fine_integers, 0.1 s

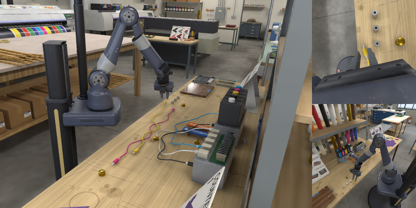R 444 115 52, 16 47 -87, 94 -33 -1, 24. Base. Camera 249 -1365 585, 9 93 -37, 100 -8 4
44387,11498,5213,-22652,-16030,-5976,2447,0,0,0

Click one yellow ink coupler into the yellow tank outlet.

44443,11545,3866,-22571,-16129,-5950,2447,14,-5,-4
